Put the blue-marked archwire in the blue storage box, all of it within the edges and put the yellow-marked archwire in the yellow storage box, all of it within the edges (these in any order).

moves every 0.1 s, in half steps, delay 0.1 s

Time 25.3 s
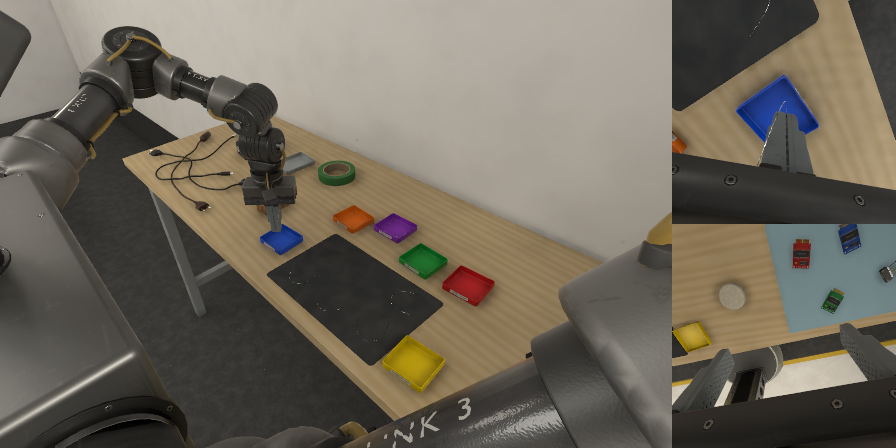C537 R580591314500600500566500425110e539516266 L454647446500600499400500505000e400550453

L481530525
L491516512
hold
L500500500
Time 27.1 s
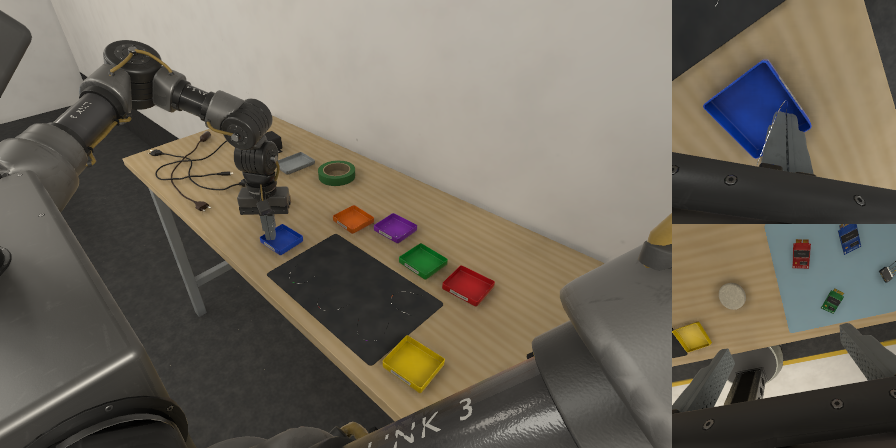C537 R580591314500600500566500425110e539516266 L449655449500600500400500504000e396556455

L500508500e494516505
L500506500
L500504500
hold
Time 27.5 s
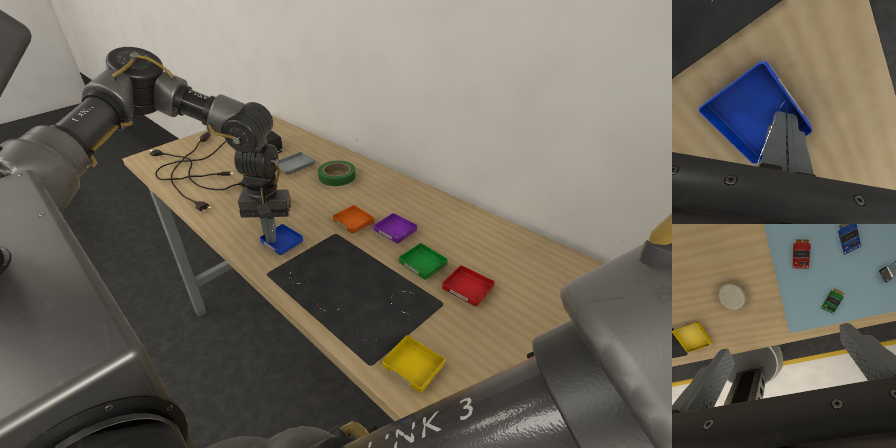C537 R580591314500600500566500425110e539516266 L449657449500600500400500504000e396559456

hold
hold
L500500500500500500511
hold
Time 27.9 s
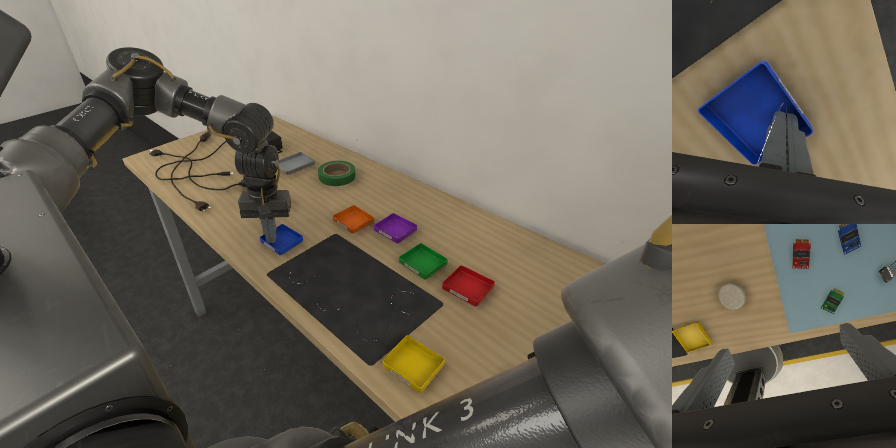C537 R580591314500600500566500425110e539516266 L449657449499600500400500504000e396559456

hold
hold
hold
hold
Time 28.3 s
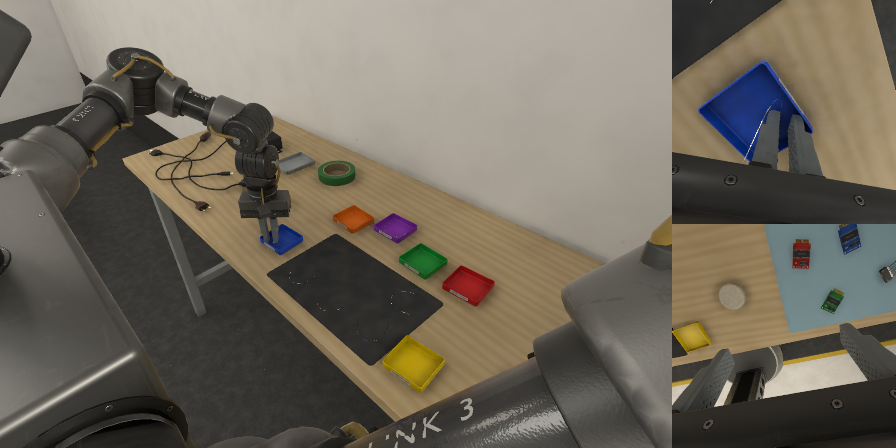C537 R580591314500600500566500425110e539516266 L449657449499600500400499504011e396559456

L499500498500500500489
hold
L500500500
hold
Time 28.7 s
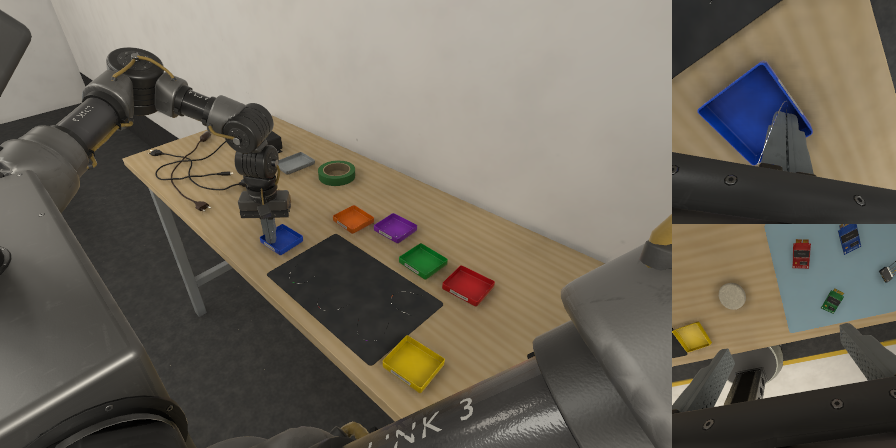C537 R580591314500600500566500425110e539516266 L449658449499600500400499504000e396559456

hold
hold
L500500500500500500511
hold
hold
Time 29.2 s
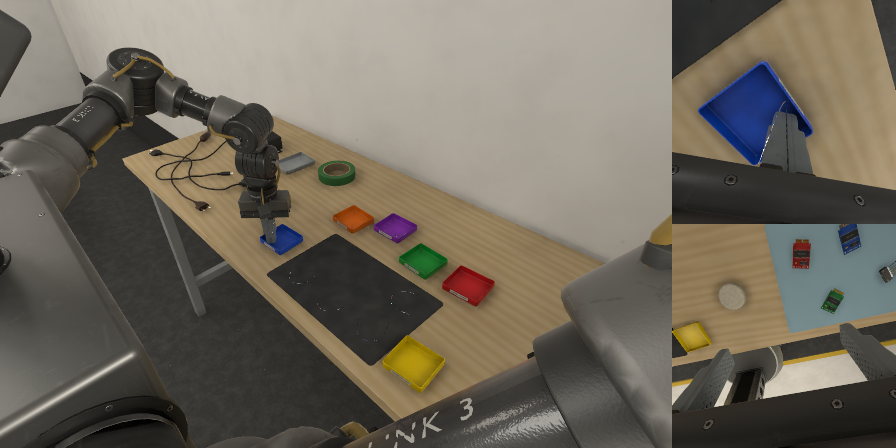C537 R580591314500600500566500425110e539516266 L449658449499600500400499504006e396560456

hold
hold
hold
hold
L500486500
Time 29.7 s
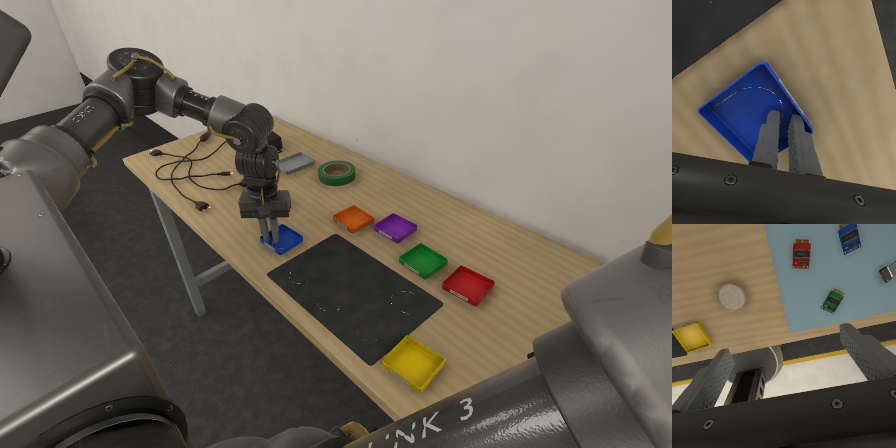C537 R580591314500600500566500425110e539516266 L449658449499600500400499504011e396560456

L500470500
L498448501502500499500
L498436501
L500428503
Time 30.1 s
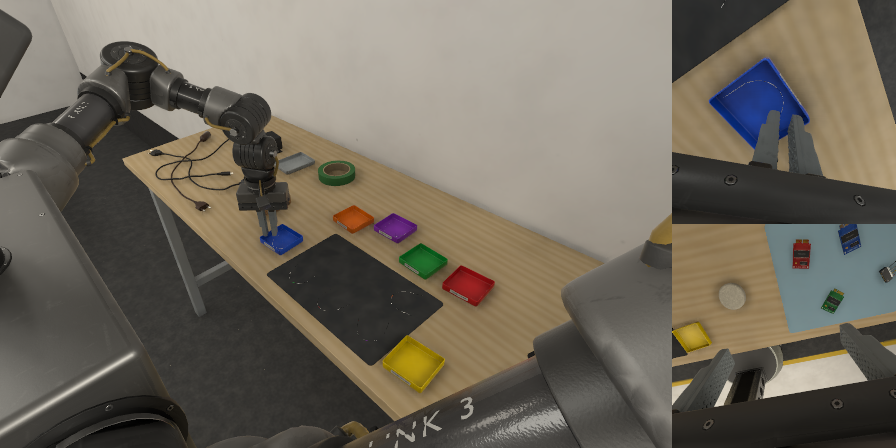C537 R580591314500600500566500425110e539516266 L449650449500600500400500504011e395557455

L501430504
L501440504
L500456503
L500476500
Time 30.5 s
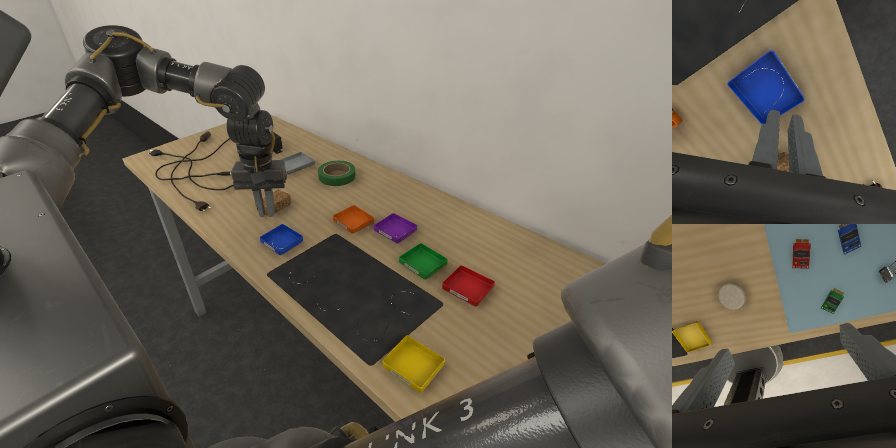C537 R580591314500600500566500425110e539516266 L450637450500600501400500504011e392549454

L500490500
hold
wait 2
L500500500
L508500501500500497500
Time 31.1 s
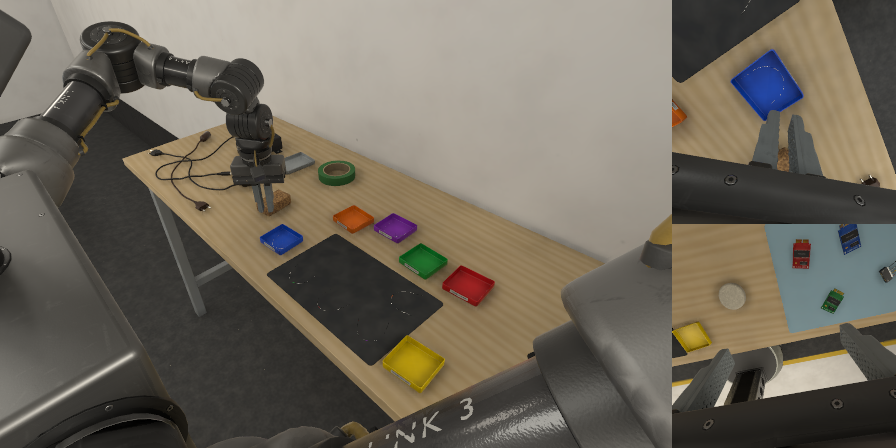C537 R580591314500600500566500425110e539516266 L450635450500600500400500504011e392547453

L525498503503500495500
L545494503507498489500
L565490502509496485500e526506497
L582486501510496480500e534518498
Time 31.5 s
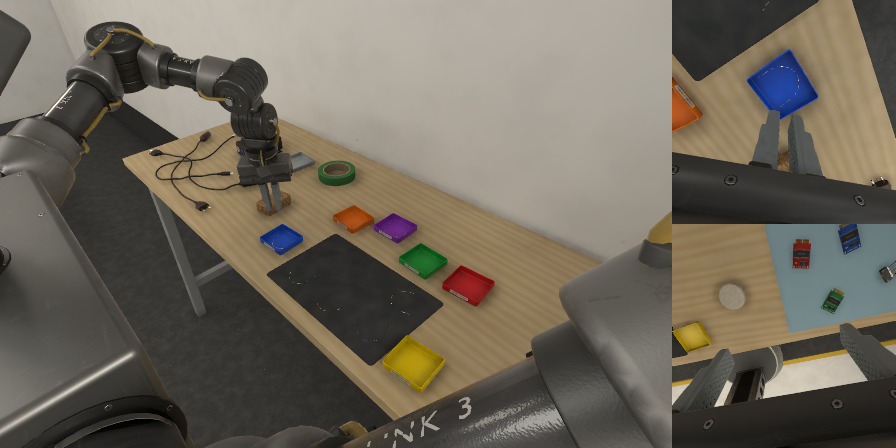C537 R580591314500600500566500425110e539516266 L456635451505600503400505503011e394547453

L601482499511494476500e540524499
L616478495512492470500e546528497
L629472490511488466500e553532494
L640464484509484460500e555540492
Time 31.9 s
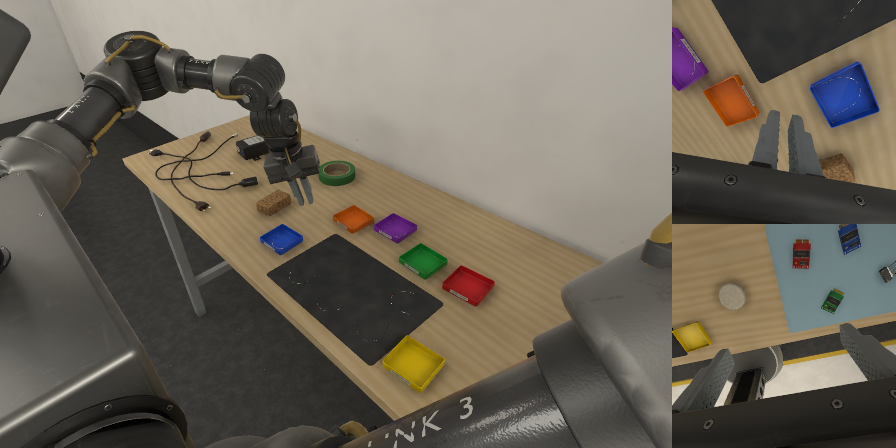C537 R580591314500600500566500425110e539516266 L474632451519598510402519500011e402551453

L647454476505480455500e557546491
L649448472500476452500e561552487
L646444472495472451500e562562485
L640442474490466449500e561568480
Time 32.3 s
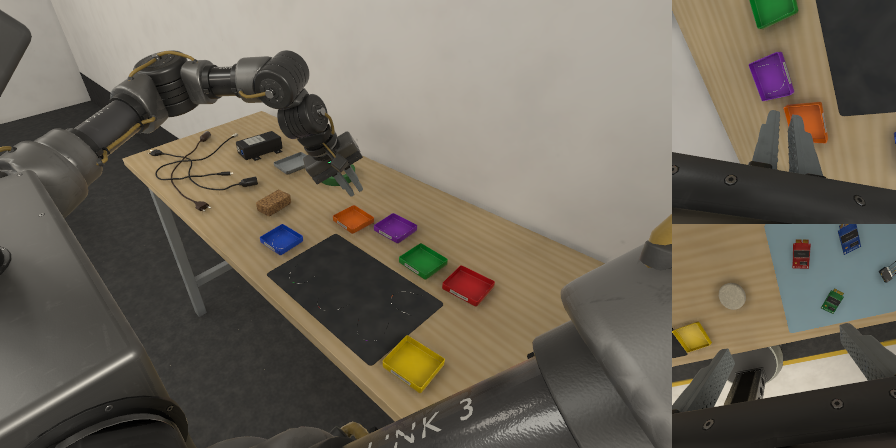C537 R580591314500600500566500425110e539516266 L506622446547586519414550486011e414560451

L630440477483460450500e561572475
L614442487476454450500e560578473
L598446499470448452500e557580468
L585446517462440451500e555580460
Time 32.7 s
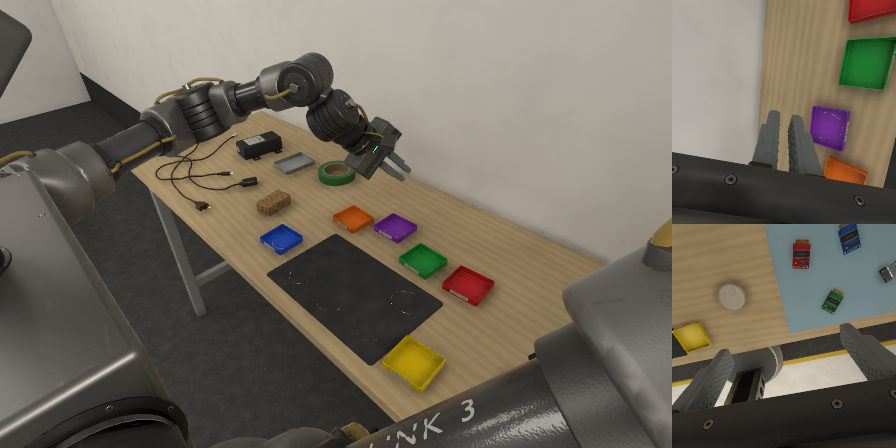C537 R580591314500600500566500425110e539516266 L528612442565572524438569462011e427573446

L573440534453430450500e555568454
L558444551446420454500e557552450
L540460560437416458500e555538447
L521494560433414466500e550538448
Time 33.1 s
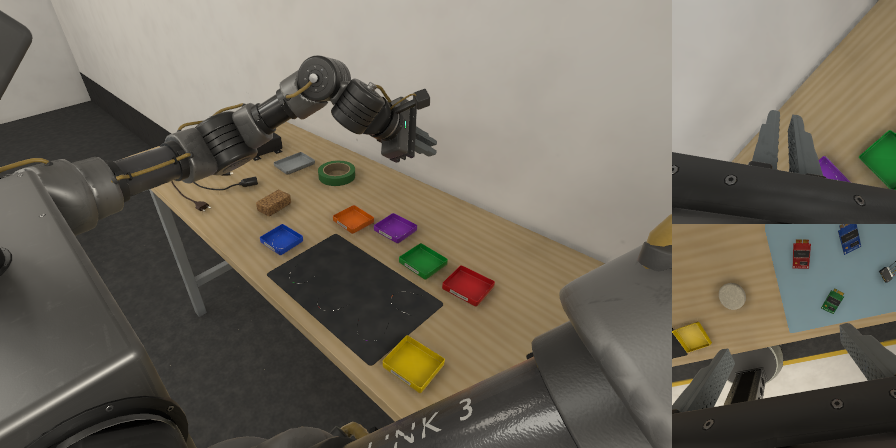C537 R580591314500600500566500425110e539516266 L544599450571559538495559419011e438586437

L504532550430416476500e546540446
L490564536430418486500e544538445
L475582527432420495500e536534452
L462590522437424504500e531522455
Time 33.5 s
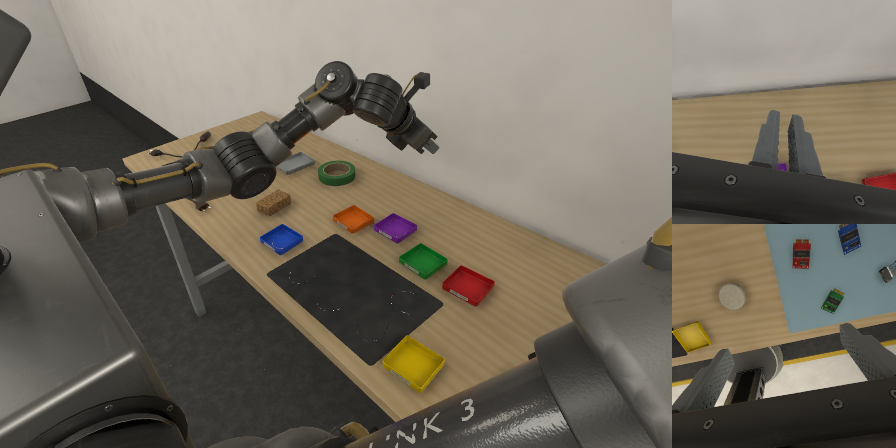C537 R580591314500600500566500425110e539516266 L545607459556570544551514415011e448593427

L449590522440426511500e522508470
L439582520445430518500e517496479
L435574511449436522500e513488487
L435564498453444524500e509486493
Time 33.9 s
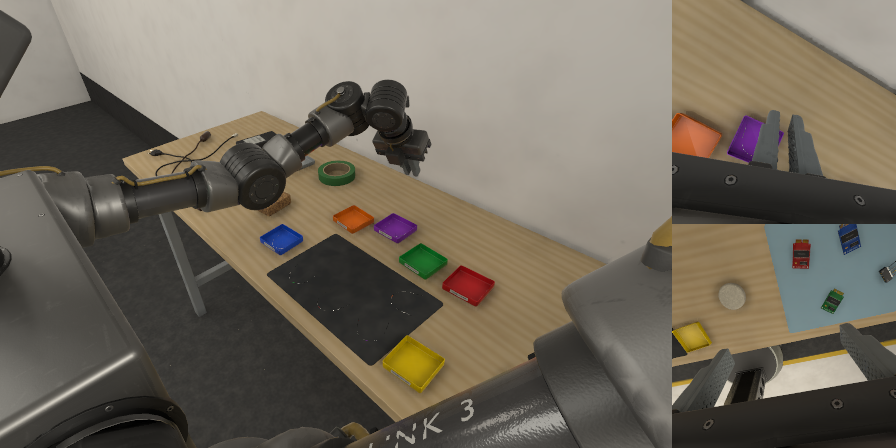C537 R580591314500600500566500425110e539516266 L534624463529590533585491449011e453595420

L441556483456454525500e508488494
L449546474462464522500e505490496
L458536469468474520500e505492496
L471526472475482517500e505492496
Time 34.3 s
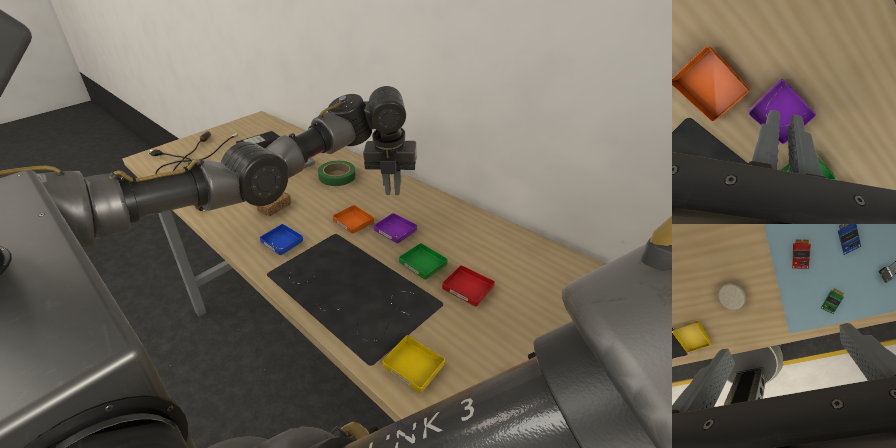C537 R580591314500600500566500425110e539516266 L524634460510599513597494477011e454593419

L481516479484488512500e505494496
L489508489492494506500e502498499
hold
hold
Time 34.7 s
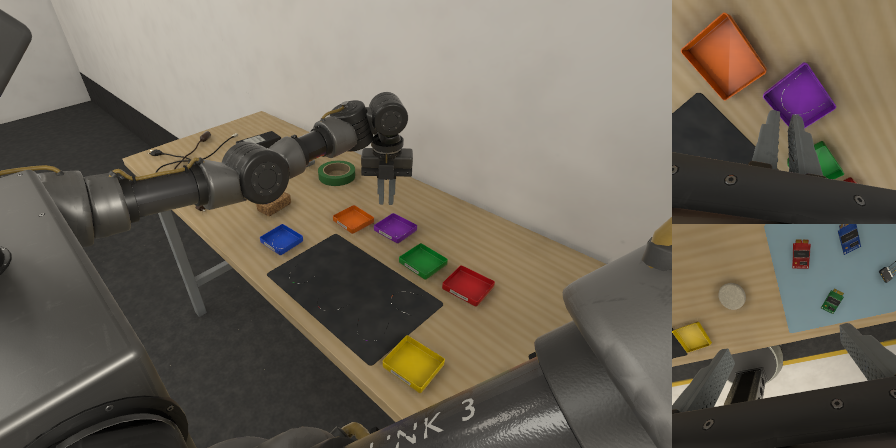C537 R580591314500600500566500425110e539516266 L520638456500600500599500486011e455592418

hold
L500500500
hold
L500514500
L502534499500498500500
L502552499498498501500
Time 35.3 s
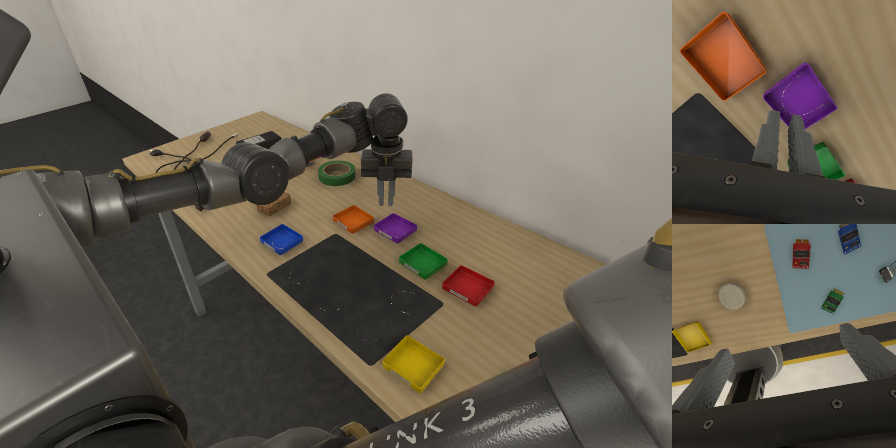C537 R580591314500600500566500425110e539516266 L520639456500600500599500486011e455593418

L502560499
L500554500
L500544497
L502524499
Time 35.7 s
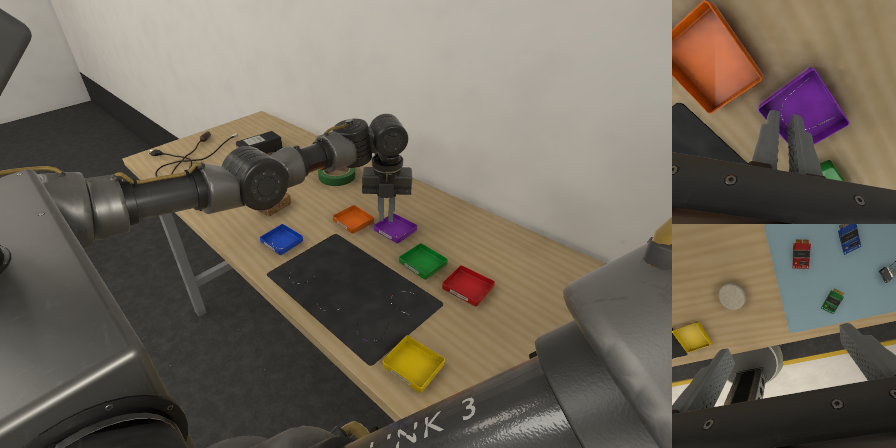C537 R580591314500600500566500425110e539516266 L520651456499600499599500487011e454595418

L500510500
hold
hold
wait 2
L499502498
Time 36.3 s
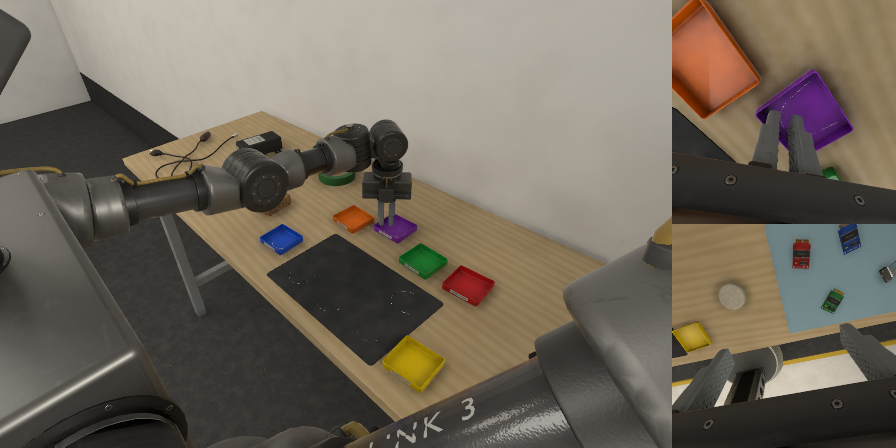C537 R580591314500600500566500425110e539516266 L520653456500600500599500487011e454596418

L499506498
L500510500499502498500
L500510500
L500510500500500500500
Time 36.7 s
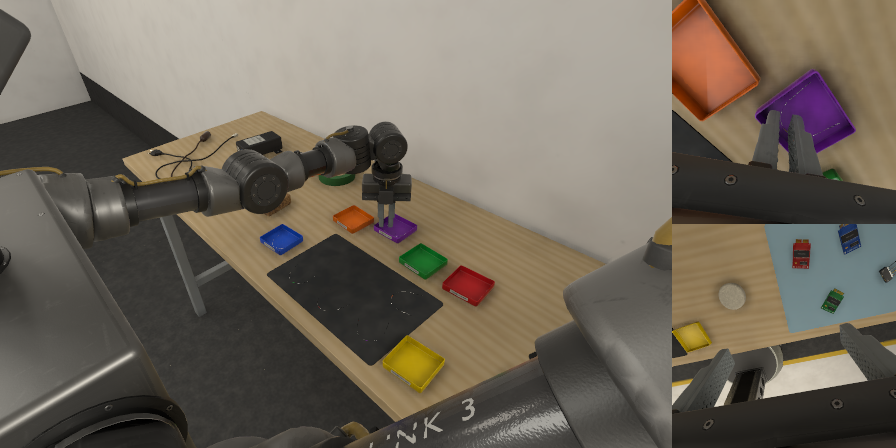C537 R580591314500600500566500425110e539516266 L520654456500600499599500487011e454597418

L500510500
L500510500
L500510500
L500508500
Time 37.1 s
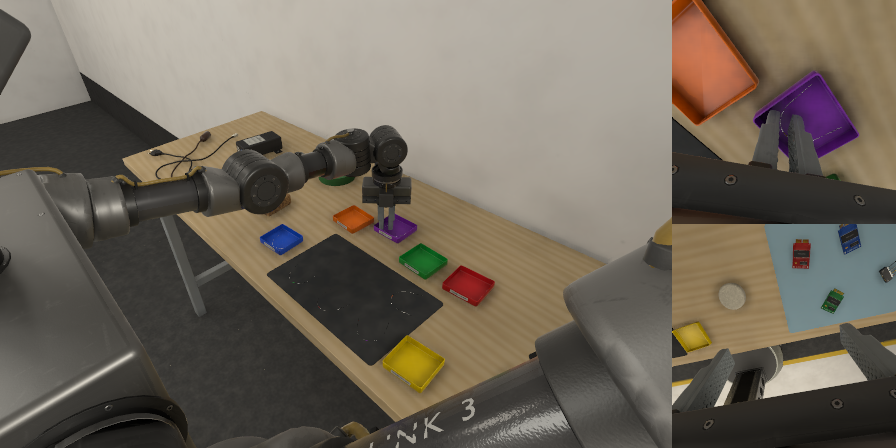C537 R580591314500600500566500425110e539516266 L520657455500600499599500487011e454597418

L500504500
L500504500
hold
L500504500
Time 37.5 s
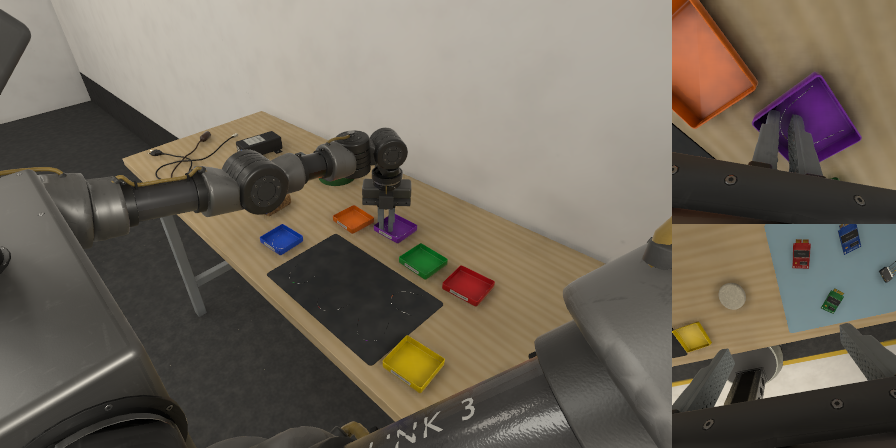C537 R580591314500600500566500425110e539516266 L520658456500600499599500487011e454597418

L500504500
hold
L500500500
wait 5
L499500498500500500497
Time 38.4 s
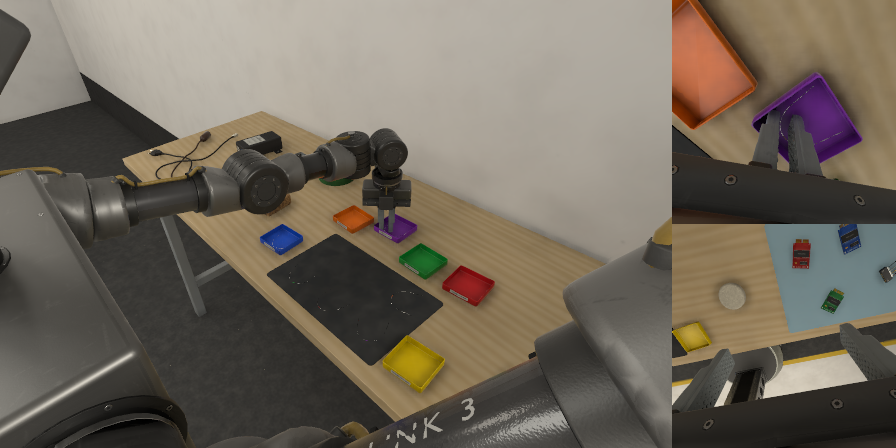C537 R580591314500600500566500425110e539516266 L520658456500600499599500487011e454597418

hold
L498500501
L498500501500500500497
hold
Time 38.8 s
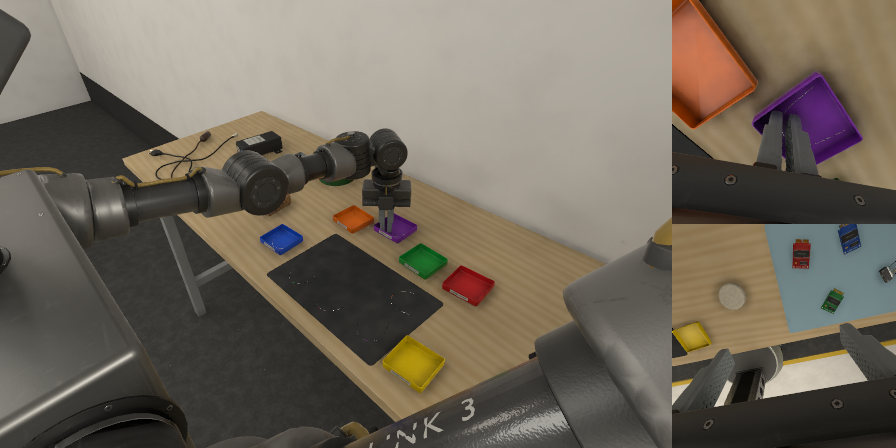C537 R580591314500600500566500425110e539516266 L520658455500600499599500487006e454598418

L500500500
hold
hold
L500488500
L500476500
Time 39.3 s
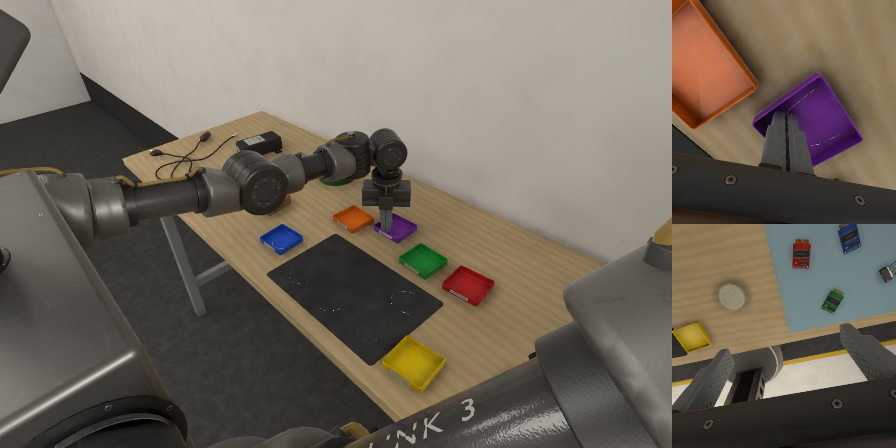C537 R580591314500600500566500425110e539516266 L520658456500600499599500487001e454598418

L500468500
L500468500
L500478500
hold
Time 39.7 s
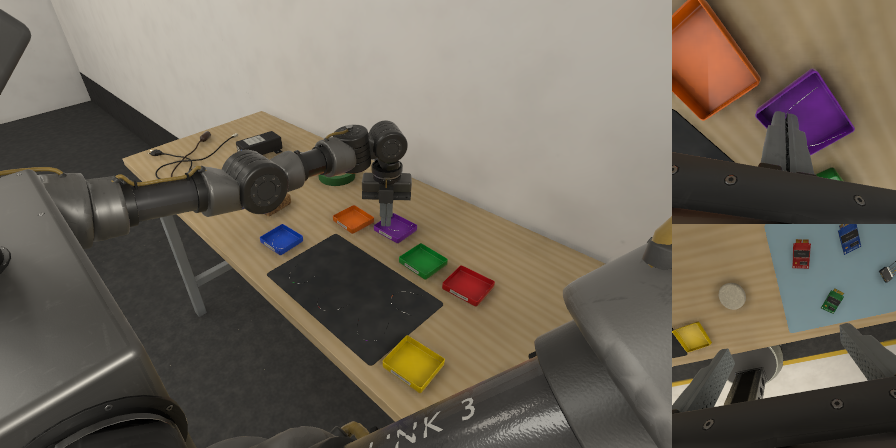C537 R580591314500600500566500425110e539516266 L520654456500600500599500487001e454597418

hold
L500500500
hold
hold
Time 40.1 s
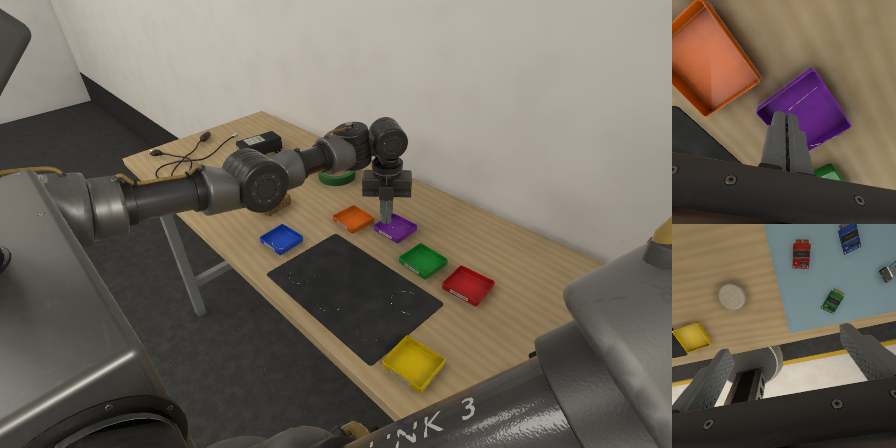C537 R580591314500600500566500425110e539516266 L520652456500600499599500487001e454596418

L499482498
L498464497
L497446492
L495440487
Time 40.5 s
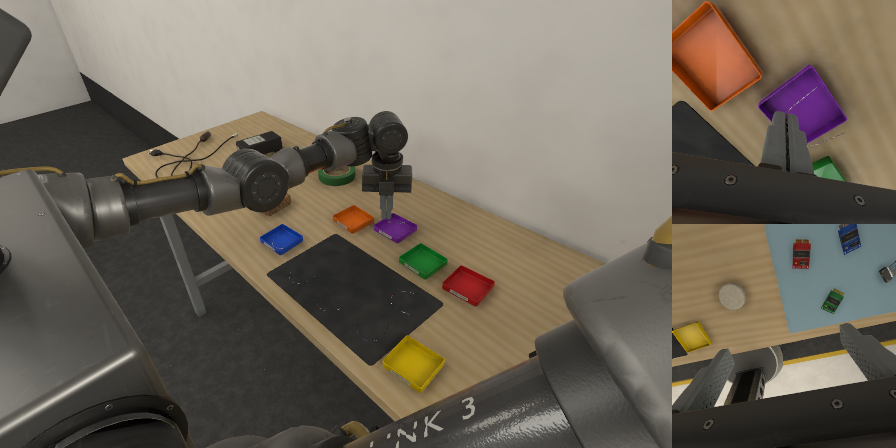C537 R580591314500600500566500425110e539516266 L520647455500600500599500487001e454596418

L493446485
L493456488
L495476494
L499490498
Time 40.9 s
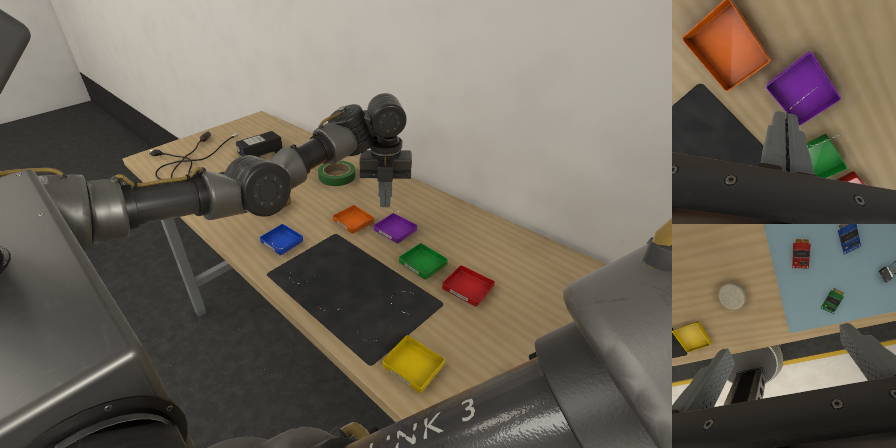C537 R580591314500600500566500425110e539516266 L519638453500600500599500487001e455598416

hold
hold
hold
L503498500503500500500
L508494501504502499500
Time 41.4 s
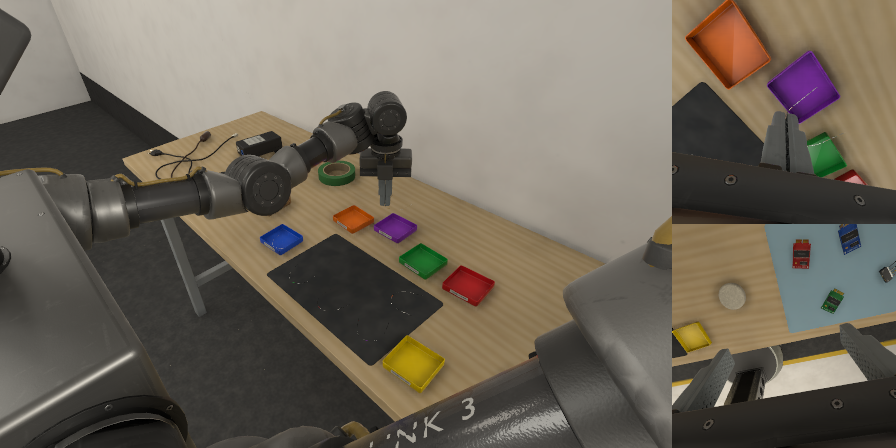C537 R580591314500600500566500425110e539516266 L519636453500600499599500487001e456597415

L517490502503502498500
L524484504505504496500
L529480505508504497500e507452505
L534476504511506494500e508446504
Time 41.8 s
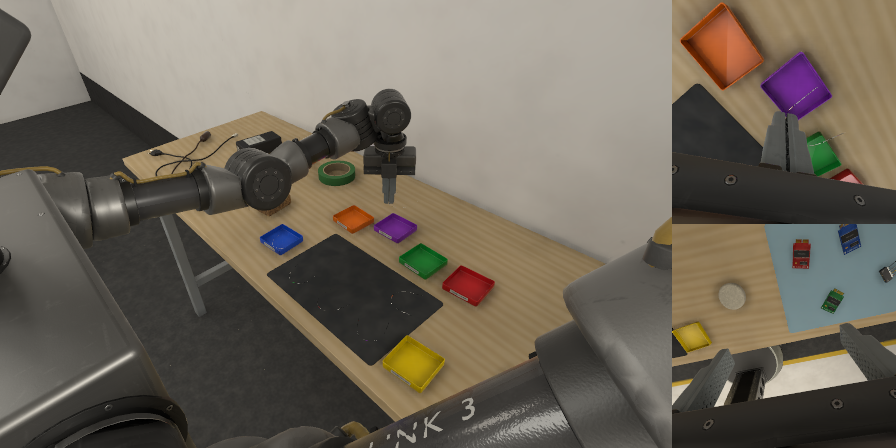C537 R580591314500600500566500425110e539516266 L522635453501600502599499485001e456593416

L538474503511506494500e510440497
L544470501512508493500e516434488
L550466499514510492500e520428480
L552464498514512489500e519436472
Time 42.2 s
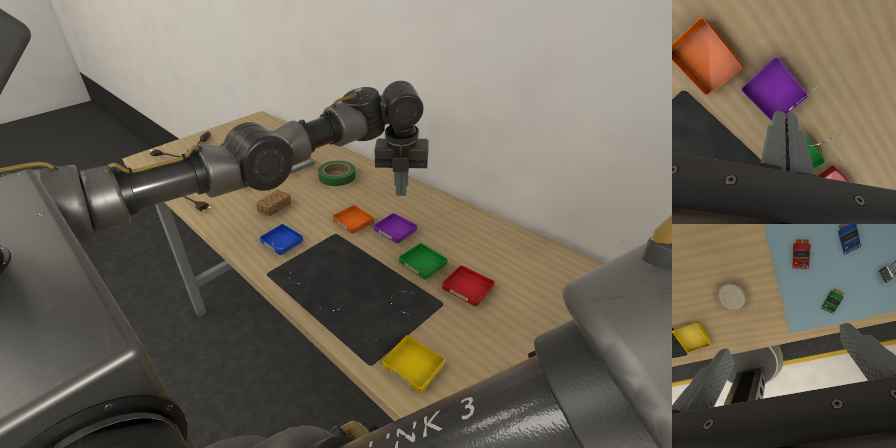C537 R580591314500600500566500425110e539516266 L528631454504600508598498481001e459581415

L549466495513512490500e522458463
L541472494511512491500e520480467
L535474490512512493500e520476467
L542470485514514489500e514452466
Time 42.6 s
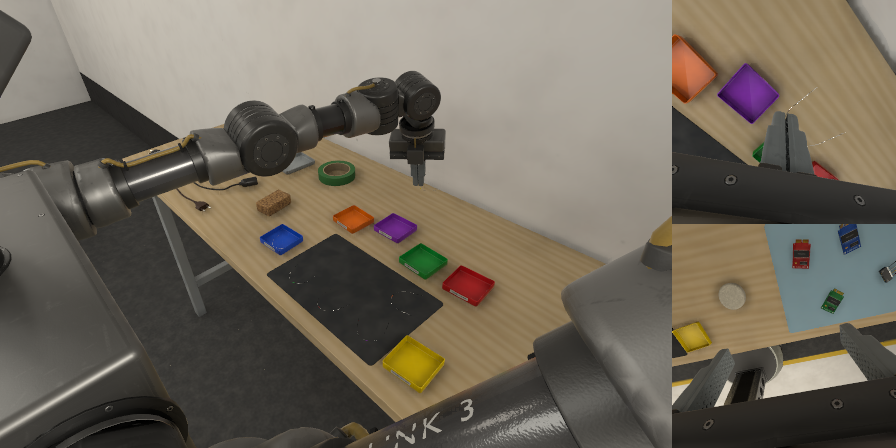C537 R580591314500600500566500425110e539516266 L538624453511598516596494473001e463572409

L574448465522528480500e518444455
L583442460526532477500e518486461
Re500500500 L574452465524530481500e513522477
L552470472516522485500e504520499
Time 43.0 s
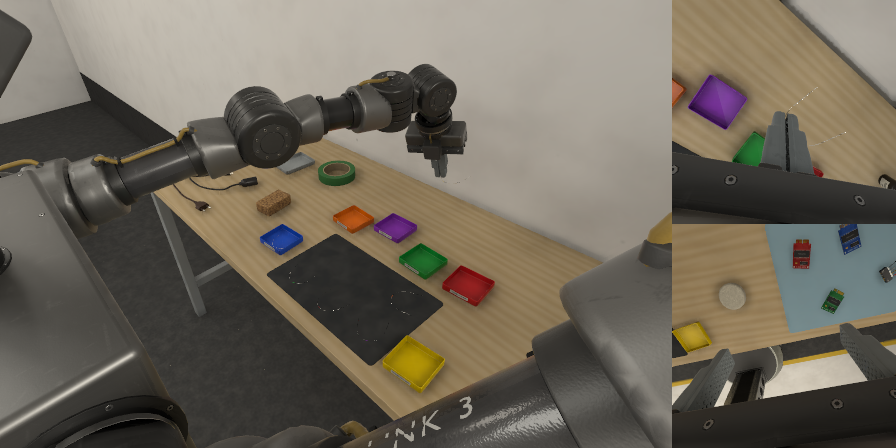C537 R580591314500600500566500425110e539517266 L549616449523594525590489459001e466565401

L543476471512522486500e498490501
L540480464512524483500e499480498
L543476454512528480500e502474493
L539482449511528481500
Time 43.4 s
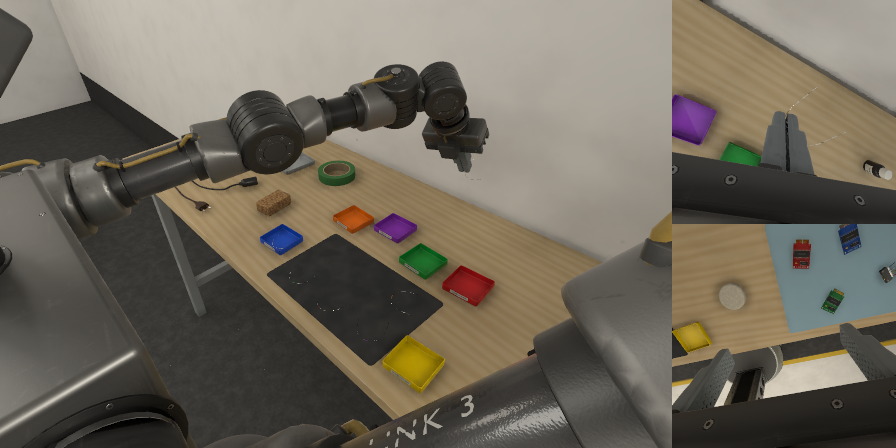C537 R580591314500600500566500425110e539516266 L561609441540586532579485441001e466565400

L533488454508526484500
L526494459506522485500
L520498461506520485500e493532523
L516500462505520486500e489536529
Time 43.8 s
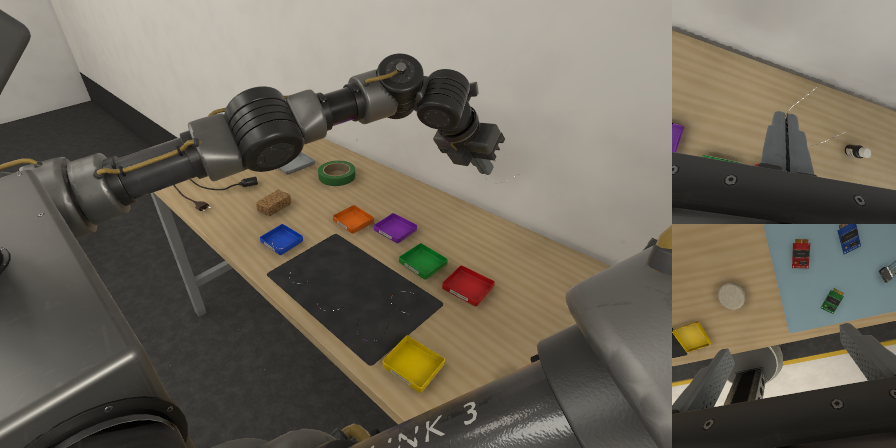C537 R580591314500600500566500425110e539516266 L568606433554579530567482428001e466565400

L511502466504518489500e489534529
L509504470503516490500e490530526
L507504474503514490500e490526526
L506504478501512492500e489522521
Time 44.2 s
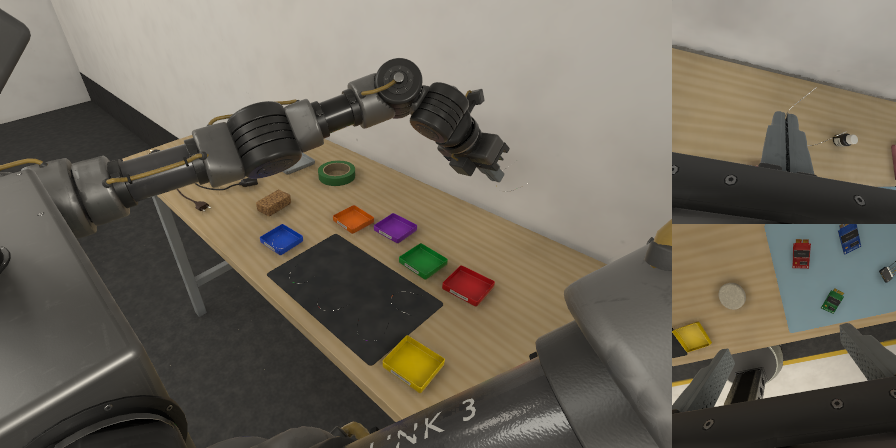C537 R580591314500600500566500425110e540516266 L571606425565572525555479419001e464572405

L504504482502510493500e492518519
L505500486501508494500e493512511
L503502490500506497500e495508507
Le498502504
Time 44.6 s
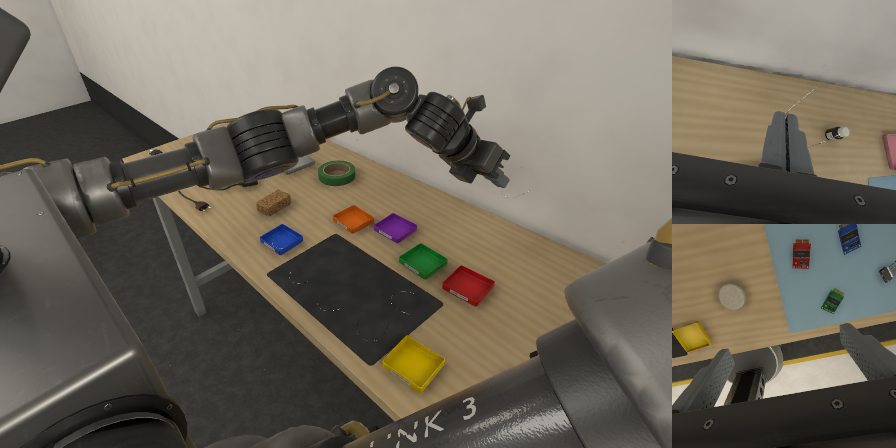C537 R580591314500600500566500425110e540516266 L572607421570568521548478415001e463576409

Re498502501
hold
hold
L500496500
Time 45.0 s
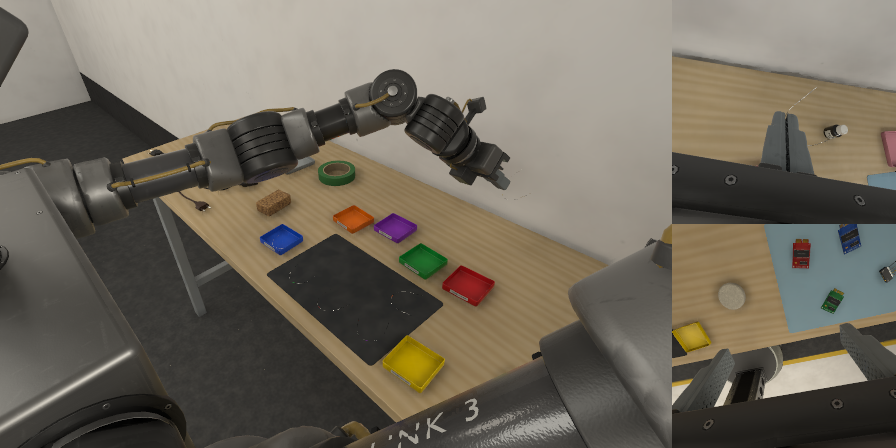C537 R580591314500600500566500425110e540516266 L572608421570568520546477414001e462577409

L498500497
L491506492501502504500
L484512482500506510500
L469522463499512518500e506490495
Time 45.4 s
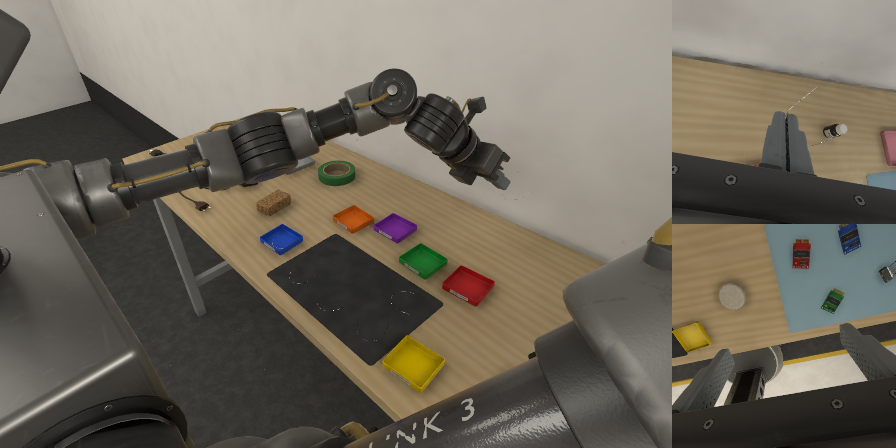C537 R580591314500600500566500425110e539516266 L572607420570568520546477414001e462577409

L452530446500516526500e507488492
L441536434501518530500
L437540430499518531500
L442538436499516528500
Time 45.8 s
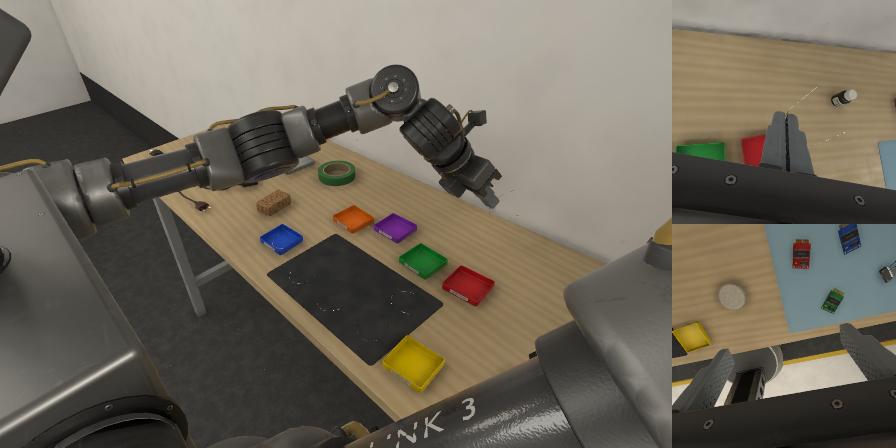C537 R580591314500600500566500425110e539516266 L564613411560579514541485410001e463576408

L448534444499514524500
L454530445499514521500e504476492
L447532440499514524500e499446498
L435536434499514528500e499438496
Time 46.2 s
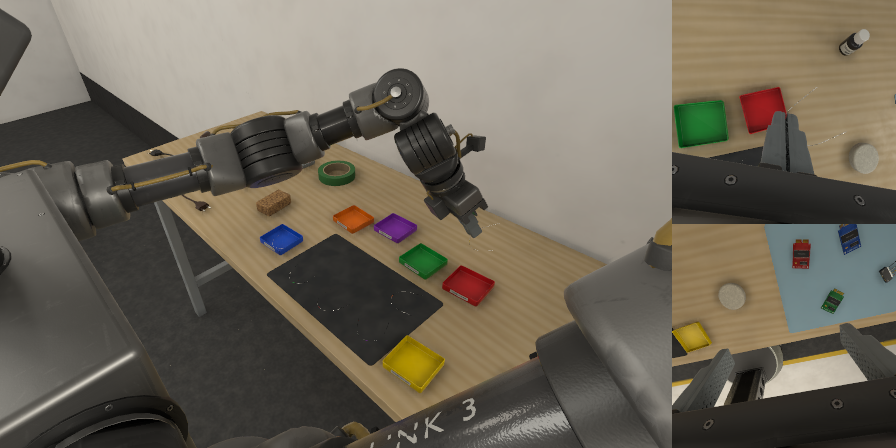C537 R580591314500600500566500425110e539516266 L554619400549587508534490407001e464576405

L429542429501516530500e501452489
L429544429499516528500e505464486
L430546430498516530500e508472478
L432548429498516530500e511476471
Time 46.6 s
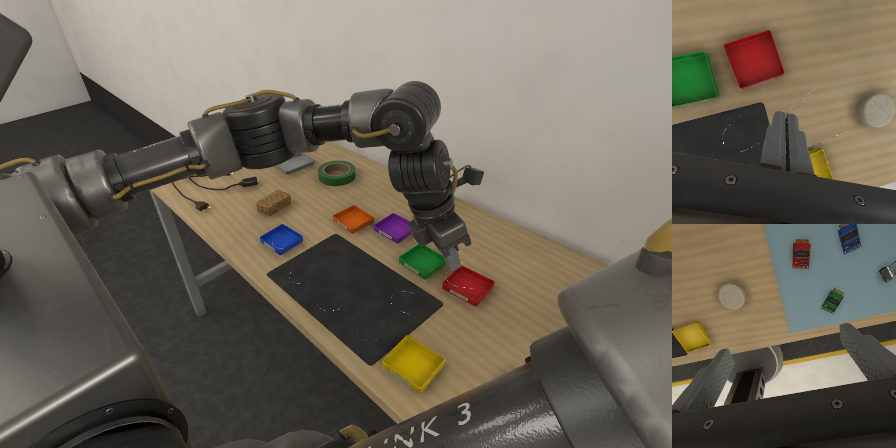C537 R580591314500600500566500425110e539517266 L541628385532595504524496403001e464566404

L434556432499516528500e511482469
L439560436498516527500e513486465
L446564448499514524500e514494463
L457562458499512521500e515500460
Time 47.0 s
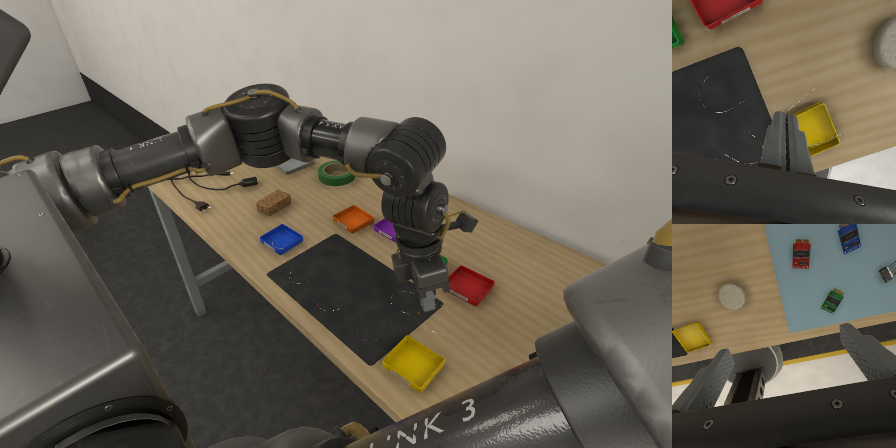C537 R580591314500600500566500425110e539516266 L528638371514599501514499401001e466562399

L469552473499510518500e511500466
L481538482500508513500e507498474
L491520492
hold
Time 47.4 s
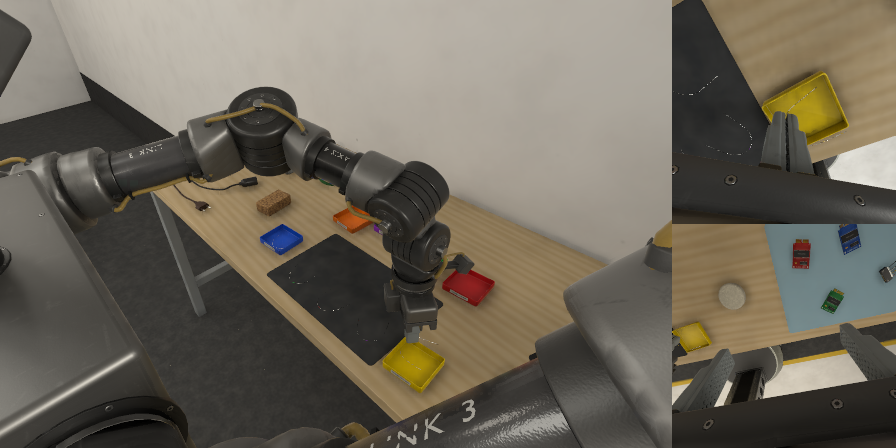C537 R580591314500600500566500425110e539516266 L522648365502600500508500400001e469562392

hold
hold
hold
L500502500
L500506500
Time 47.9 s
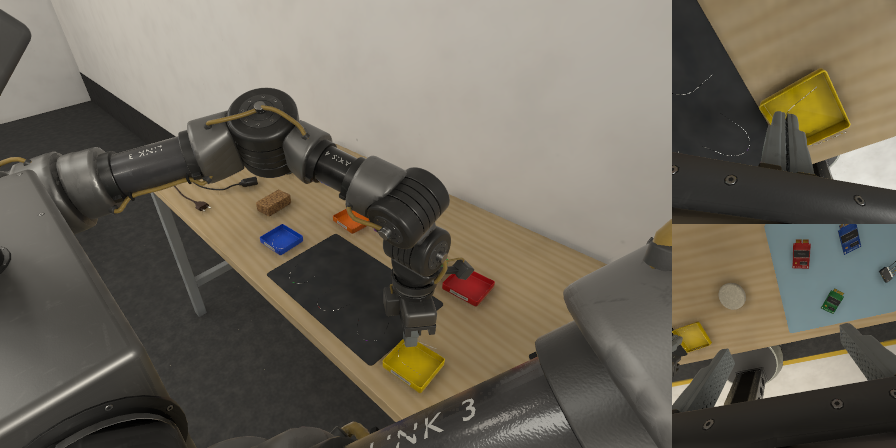C537 R580591314500600500566500425110e539516266 L521650364501600500506500400001e469562391

L500510500498502501500
L500512500
L500512500500502500500
L500512500500504500500
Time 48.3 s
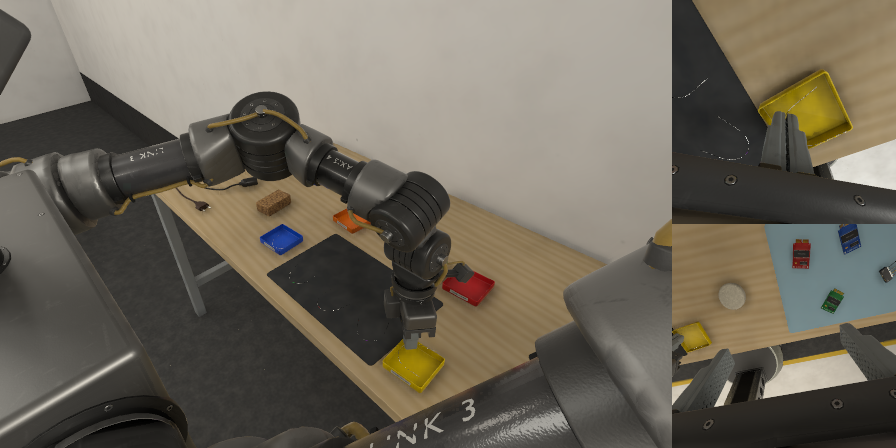C537 R580591314500600500566500425110e539516266 L521652365500600500506500400001e469564391

L500512500
L500512500
L500510500
L500510500
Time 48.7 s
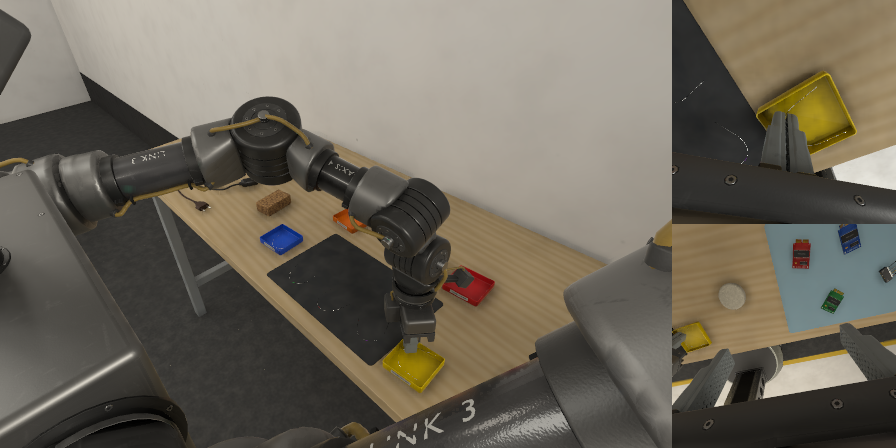C537 R580591314500600500566500425110e539516266 L522655364500600499504499400001e470565391

L500510500
L500510500
L500508500
L498506501
